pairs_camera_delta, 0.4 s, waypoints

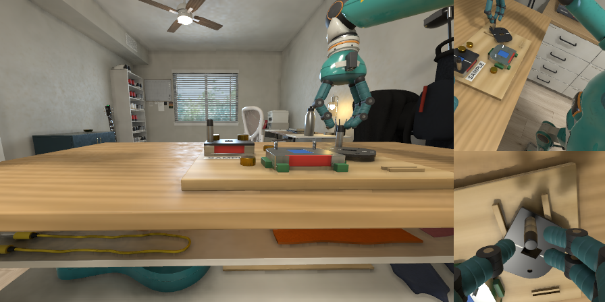R 255 -66 400, -2 100 2, 99 2 -14, 25, tips 0 -21 146, 12 21 146, -12 21 146. L -222 -259 124, 88 44 20, 27 -11 -96, 126, tips 0 75 145, 12 -74 147, -12 -74 147. Base. Camera 87, 0 -99 -17

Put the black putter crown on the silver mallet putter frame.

R: position x=+0 y=+31 z=+5 grip=-1 thumb thumb_x=+0 thumb_y=+1 thumb_z=+0 index index_x=+0 index_y=+0 index_z=+0 middle middle_x=+0 middle_y=+0 middle_z=+0
